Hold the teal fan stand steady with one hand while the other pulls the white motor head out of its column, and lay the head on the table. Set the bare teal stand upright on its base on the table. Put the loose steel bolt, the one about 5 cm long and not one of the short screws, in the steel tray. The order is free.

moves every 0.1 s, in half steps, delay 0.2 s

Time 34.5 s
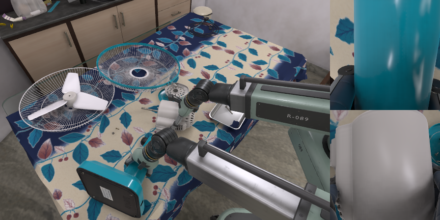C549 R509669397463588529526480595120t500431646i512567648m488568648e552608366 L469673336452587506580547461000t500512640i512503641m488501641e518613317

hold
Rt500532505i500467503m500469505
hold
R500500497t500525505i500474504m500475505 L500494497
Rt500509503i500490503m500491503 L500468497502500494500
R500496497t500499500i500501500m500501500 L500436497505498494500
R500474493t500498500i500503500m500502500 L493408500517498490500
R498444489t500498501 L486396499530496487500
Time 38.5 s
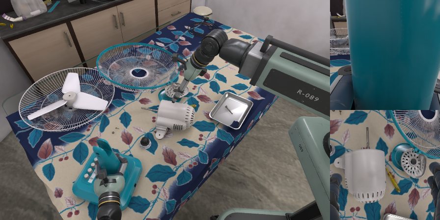C549 R512630404463588529526480595126t500425646i512574647m488574647e555578372 L451651339480512597598501520000t500512639i512504641m488501641e486635273

hold
hold
hold
hold
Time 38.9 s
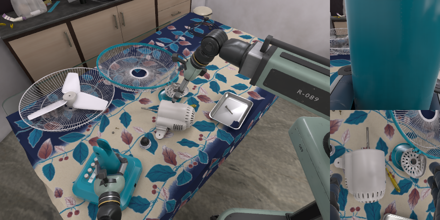C549 R512630404463588529526480595126t500425646i512574647m488574647e555578372 L451651339480512597598501520000t500512639i512504641m488501641e486635273

hold
hold
hold
hold
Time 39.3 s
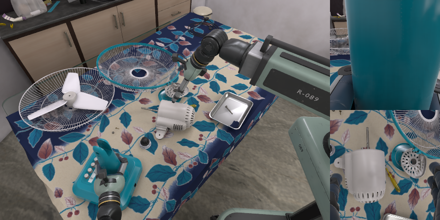C549 R512630404463588529526480595126t500425646i512574647m488574647e555578372 L451651339480512597598501520000t500512640i512504641m488501641e486635273

hold
hold
hold
hold
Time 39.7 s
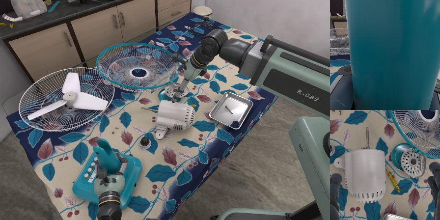C549 R512630404463588529526480595126t500425646i512574647m488574647e555578372 L451651340480512597598501520000t500512640i512504641m488501641e486635274

hold
L501508498497500498500t500490496i500507497m500509496
L502508497t500499500i500501500m500501500
Lt500502500i500498500m500498500
L501508496t500503500i500496500m500497500
L502506494t500510502i500485502m500486501
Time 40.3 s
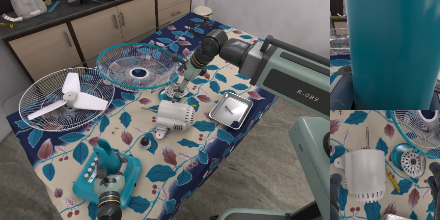C549 R512630404463588529526480595126t500425646i512574647m488574647e555578372 L451651339480512597598500520000t500513640i512503641m488499642e486635274

Lt500528504i500463504m500471503
Lt500543503i500452504m500448501
L501498496t500535502i500463503m500463502
L501498496t500514501m500479501
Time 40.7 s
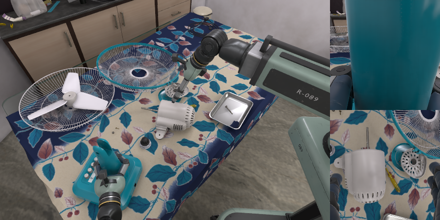C549 R512630404463588529526480595126t500425646i512574647m488574647e555578372 L451653339480513597598500520034t500531644i512480645m488480645e486635273

L501498496t500497500
L501498496
L502496494t500496500
L506488479
